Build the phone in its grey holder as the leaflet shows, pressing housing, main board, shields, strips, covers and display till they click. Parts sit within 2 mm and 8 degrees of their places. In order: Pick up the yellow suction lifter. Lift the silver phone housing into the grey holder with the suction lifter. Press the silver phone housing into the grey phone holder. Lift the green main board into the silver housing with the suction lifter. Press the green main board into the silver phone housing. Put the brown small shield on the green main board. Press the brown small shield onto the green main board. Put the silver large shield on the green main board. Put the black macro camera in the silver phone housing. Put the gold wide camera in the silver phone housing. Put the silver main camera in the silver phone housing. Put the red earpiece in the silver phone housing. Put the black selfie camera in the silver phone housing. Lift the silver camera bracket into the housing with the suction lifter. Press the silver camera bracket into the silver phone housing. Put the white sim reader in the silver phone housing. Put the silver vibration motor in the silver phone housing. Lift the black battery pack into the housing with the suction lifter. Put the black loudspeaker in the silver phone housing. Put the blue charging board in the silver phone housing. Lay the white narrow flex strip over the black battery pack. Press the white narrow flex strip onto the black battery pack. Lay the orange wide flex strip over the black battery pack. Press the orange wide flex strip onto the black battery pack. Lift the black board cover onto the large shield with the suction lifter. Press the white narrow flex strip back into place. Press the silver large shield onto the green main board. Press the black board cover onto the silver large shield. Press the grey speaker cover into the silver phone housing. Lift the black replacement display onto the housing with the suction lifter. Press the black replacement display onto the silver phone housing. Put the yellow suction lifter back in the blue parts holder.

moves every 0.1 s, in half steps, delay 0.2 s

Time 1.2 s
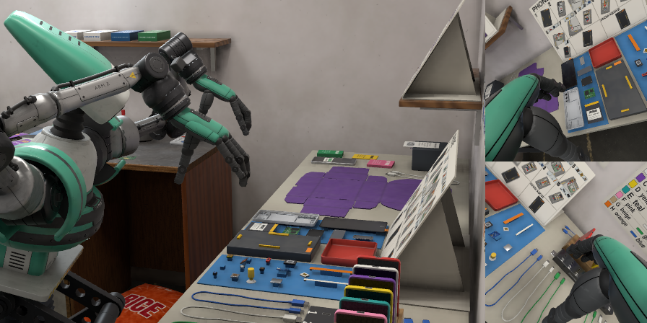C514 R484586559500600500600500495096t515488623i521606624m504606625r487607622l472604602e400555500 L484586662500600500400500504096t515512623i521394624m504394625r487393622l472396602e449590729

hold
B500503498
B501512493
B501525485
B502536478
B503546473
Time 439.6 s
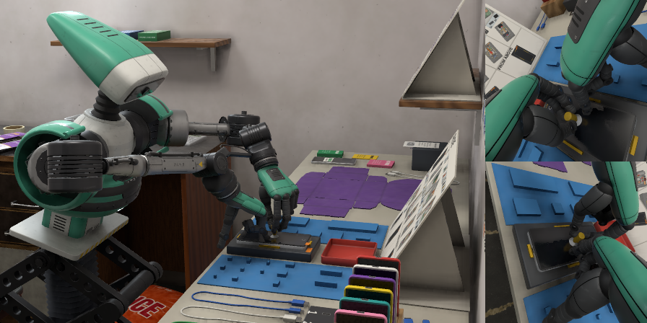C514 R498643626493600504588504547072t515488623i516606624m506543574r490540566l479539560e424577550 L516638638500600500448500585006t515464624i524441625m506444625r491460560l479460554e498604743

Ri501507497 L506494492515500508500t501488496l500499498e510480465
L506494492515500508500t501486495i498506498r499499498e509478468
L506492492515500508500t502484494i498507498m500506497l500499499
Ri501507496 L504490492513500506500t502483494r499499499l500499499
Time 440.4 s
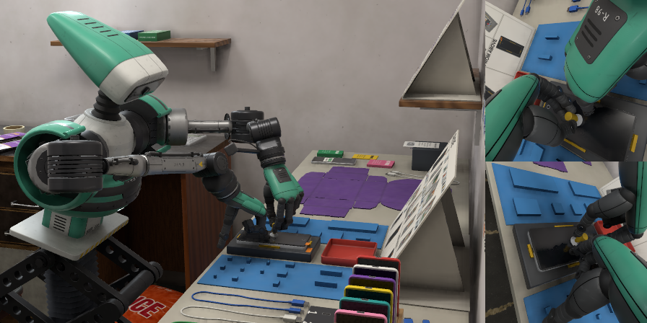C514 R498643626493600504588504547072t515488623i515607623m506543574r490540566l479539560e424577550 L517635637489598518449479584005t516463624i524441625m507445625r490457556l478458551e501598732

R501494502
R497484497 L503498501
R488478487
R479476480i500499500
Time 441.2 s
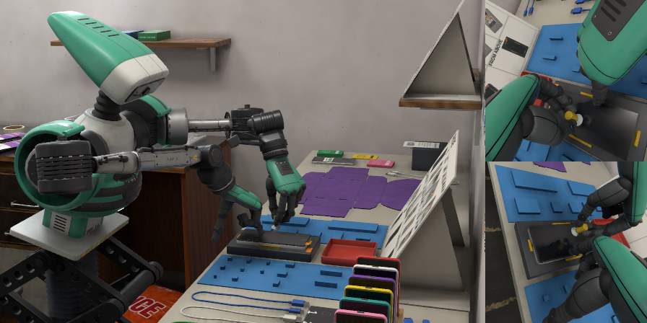C514 R494638622491600503588506547071t515488623i516606624m506543574r490540566l479539560e419577548 L517632638489598518449479584004t516462624i525441626m507446624r490457556l478458551e500597733

hold
Li497510496m499504498
hold
L497500499
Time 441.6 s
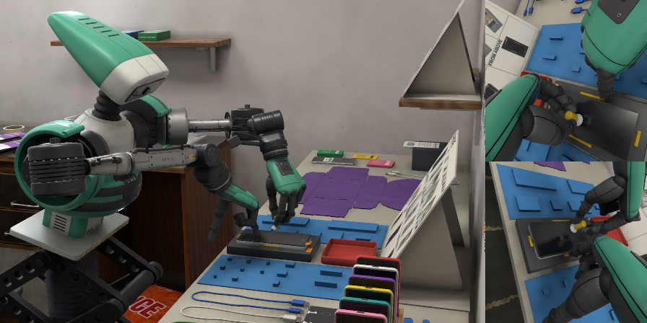C514 R493637620491600503588507547070t515488623i515603625m506543574r490540566l479539560e417578547 L518633638489598518449479584004t516462624i525441626m507446624r490457556l478458551e500597733

Lt501491497i498508497m500501500
hold
hold
R498480501e497488503 Lt501492498i498507498
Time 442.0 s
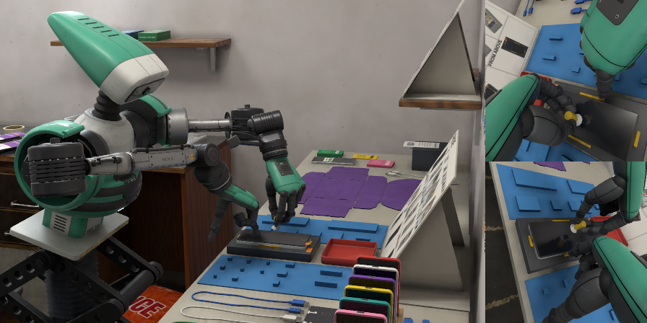C514 R493637620491600503588507547070t515488623i515603625m506543574r490540566l479539560e417578547 L517633638489598518449479584004t515462624i524441625m506446625r490457556l478458551e500597732

R498460501e495484504 Lt501493498m500501500
R500452500e495484504
R497452497500498500500 L497496499t501494498i499507498m501500500
R489456485499492498500 L494488489498506501500
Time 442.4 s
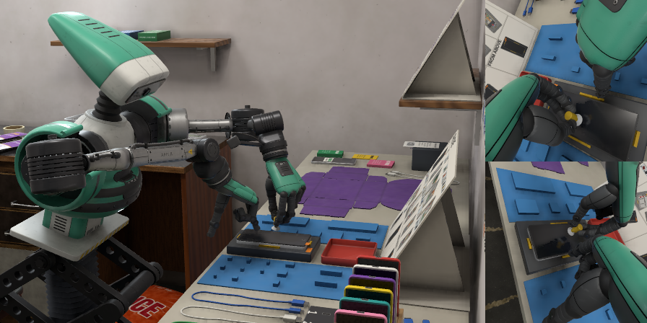C514 R493632620491600503588507547070t515488623i515603625m506543574r490540566l479539560e416575548 L517633638489598518449479584005t515463624i524440626m506445625r490457556l478458551e501597732

R481464468499484498500 L490478474497514499500
R471480450501474497500 L482484451493522498500t501494498i499506498r500500501
R463494436501466496500 L477494434491530499500l500500501
R458500429501464496500 L472500427491534499500e500504448
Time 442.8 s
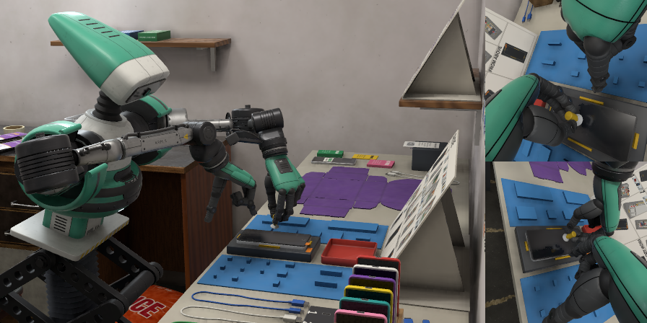C514 R491624617492600502585506552070t515488623i515603625m506543574r490540566l479539560e411576546 L516630636490598517453480586005t515463624i524441626m507445625r490457556l478458551e501597730

R458500429501464496500 L472500427489534497500t501493498i498507498e499502444
R459500431499464496500 L472500427489536497500t501492498r500500499l501500500
R457502432499462496500 L472502427489536499500t501491497i498507497
R459500431501462496500 L474498426489534499500
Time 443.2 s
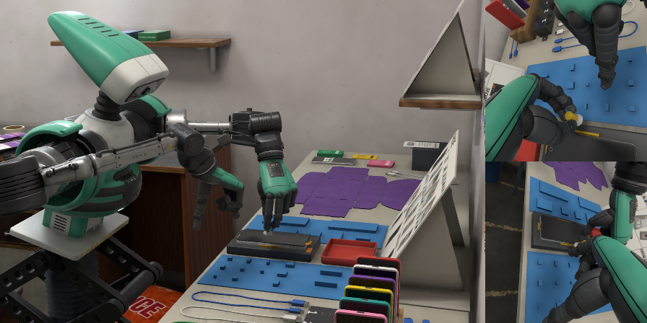C514 R483623602495600501569502572070t515488623i515603625m506543574r490540566l479539560e397585543 L512629620495599512475487596005t515463624i524441626m507445625r490457557l478458552e501597719

R459500431501464497500 L474500426489534497500t501492497l500500499
R459500431499464498500 L472502427489534497500
R463502436499466496500 L474508433489532499500
R473512454499476498500 L482530451491524499500e485516461
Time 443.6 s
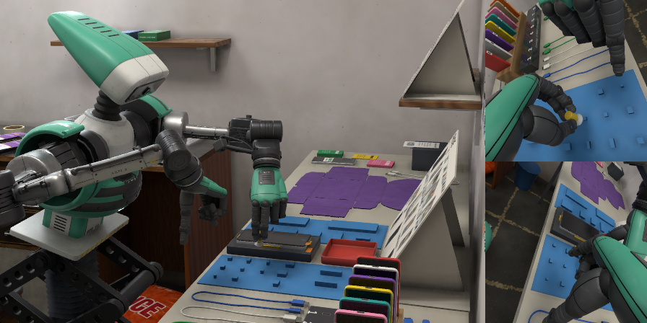C514 R474623587499600501547500588070t515488623i515603625m506543574r490540566l479539560e387591543 L506630604499600506501494600005t516462624i524440625m507445625r490457556l478458551e499600705

R485522471498486501500 L491554471494514500500e490524482
R494516487 L497558490
L497548499t501495499i499506498
L499528503499500498500r500500501l500500501
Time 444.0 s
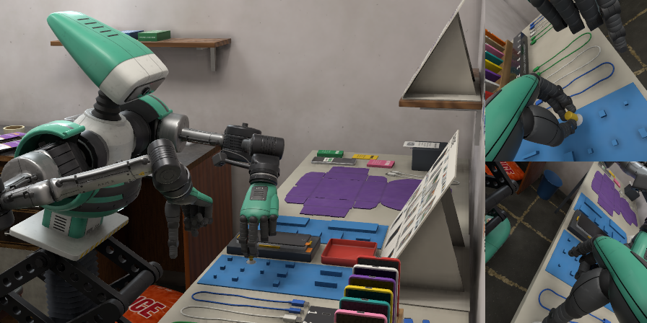C514 R468626577501600500530499595070t515488623i515603625m506543574r490540566l479539560e383593543 L503636592500600501520500598005t516462624i524440625m507445625r490457556l478458551e496604696

hold
L500500500
hold
hold
